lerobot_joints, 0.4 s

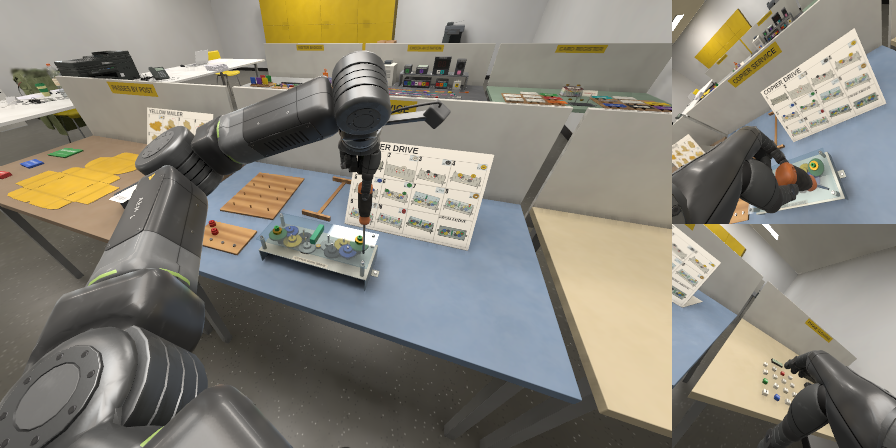R joints -31 63 46 131 58 -53 22, 406 -412 222, 42 2 -91, 91 4 42, 96, tips 15 -12 123, 21 106 124, 4 106 125, -13 107 122, -28 104 102. L joints 102 54 -74 114 67 -108 82, 464 272 320, 0 0 -100, -86 -51 0, 12, tips 15 -25 125, 16 -60 125, 7 -45 62, -11 -43 56, -22 -42 51. Torso joints 290. Base. Head 37 38. Camera 81 51 591, 60 47 -64, 60 -80 -3
{"right_j1.pos": -31.2, "right_j2.pos": 63.4, "right_j3.pos": 46.0, "right_j4.pos": 131.2, "right_j5.pos": 57.6, "right_j6.pos": -52.5, "right_j7.pos": 22.5, "right_grip.pos": 100, "right_thumb_x.pos": 15.0, "right_thumb_y.pos": -12.1, "right_thumb_z.pos": 123.1, "right_index_x.pos": 21.1, "right_index_y.pos": 105.7, "right_index_z.pos": 124.2, "right_middle_x.pos": 4.0, "right_middle_y.pos": 106.3, "right_middle_z.pos": 125.3, "right_ring_x.pos": -12.5, "right_ring_y.pos": 106.7, "right_ring_z.pos": 121.6, "right_little_x.pos": -28.2, "right_little_y.pos": 104.4, "right_little_z.pos": 102.2, "left_j1.pos": 102.4, "left_j2.pos": 54.3, "left_j3.pos": -73.9, "left_j4.pos": 114.4, "left_j5.pos": 67.2, "left_j6.pos": -108.1, "left_j7.pos": 81.5, "left_grip.pos": 13, "left_thumb_x.pos": 15.1, "left_thumb_y.pos": -25.3, "left_thumb_z.pos": 124.6, "left_index_x.pos": 15.9, "left_index_y.pos": -60.2, "left_index_z.pos": 124.9, "left_middle_x.pos": 6.8, "left_middle_y.pos": -44.9, "left_middle_z.pos": 62.3, "left_ring_x.pos": -10.6, "left_ring_y.pos": -43.0, "left_ring_z.pos": 55.7, "left_little_x.pos": -22.4, "left_little_y.pos": -42.2, "left_little_z.pos": 50.8, "t1.pos": 290.3, "forward.pos": 0.0, "left.pos": 0.0, "turn_left.pos": 0.0, "pan.pos": 37.0, "tilt.pos": 37.9}

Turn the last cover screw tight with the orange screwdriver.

{"right_j1.pos": -31.2, "right_j2.pos": 63.4, "right_j3.pos": 46.0, "right_j4.pos": 131.2, "right_j5.pos": 57.7, "right_j6.pos": -52.5, "right_j7.pos": 22.5, "right_grip.pos": 100, "right_thumb_x.pos": 14.9, "right_thumb_y.pos": -12.0, "right_thumb_z.pos": 123.1, "right_index_x.pos": 21.1, "right_index_y.pos": 105.6, "right_index_z.pos": 124.3, "right_middle_x.pos": 3.9, "right_middle_y.pos": 106.3, "right_middle_z.pos": 125.3, "right_ring_x.pos": -12.6, "right_ring_y.pos": 106.7, "right_ring_z.pos": 121.6, "right_little_x.pos": -28.2, "right_little_y.pos": 104.3, "right_little_z.pos": 102.2, "left_j1.pos": 102.4, "left_j2.pos": 54.2, "left_j3.pos": -73.9, "left_j4.pos": 114.4, "left_j5.pos": 67.2, "left_j6.pos": -108.1, "left_j7.pos": 81.6, "left_grip.pos": 0, "left_thumb_x.pos": 16.5, "left_thumb_y.pos": -36.2, "left_thumb_z.pos": 122.4, "left_index_x.pos": 17.4, "left_index_y.pos": -50.0, "left_index_z.pos": 121.5, "left_middle_x.pos": 6.8, "left_middle_y.pos": -45.0, "left_middle_z.pos": 62.3, "left_ring_x.pos": -10.8, "left_ring_y.pos": -43.1, "left_ring_z.pos": 55.4, "left_little_x.pos": -22.0, "left_little_y.pos": -42.2, "left_little_z.pos": 50.9, "t1.pos": 290.3, "forward.pos": 0.1, "left.pos": 0.0, "turn_left.pos": 0.0, "pan.pos": 36.9, "tilt.pos": 38.0}
